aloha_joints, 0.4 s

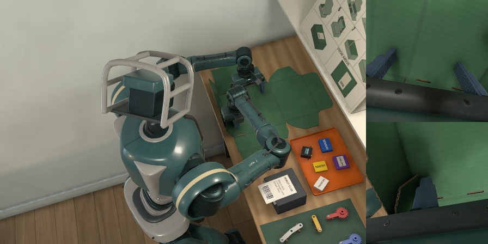R joints 69 -7 -93 76 71 -79 12, 379 144 22, -1 11 -99, 95 -30 -4, 0. L joints 49 38 -52 80 65 -91 -73, 508 240 16, -3 -13 -99, -97 24 0, 108. Torso joints 399. Base. Camera -161 -821 1591, 19 57 -80, 85 -50 -16
[0.852, 0.660, -0.911, 1.400, 1.131, -1.585, -1.276, 0.99, 1.198, -0.120, -1.621, 1.322, 1.237, -1.376, 0.204, 0.00, 0.399, 0.000, 0.000, 0.000]

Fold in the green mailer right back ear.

[0.828, 0.656, -0.918, 1.382, 1.126, -1.551, -1.294, 1.00, 1.220, 0.046, -1.646, 1.524, 1.180, -1.413, 0.259, 0.00, 0.398, 0.000, 0.000, 0.000]
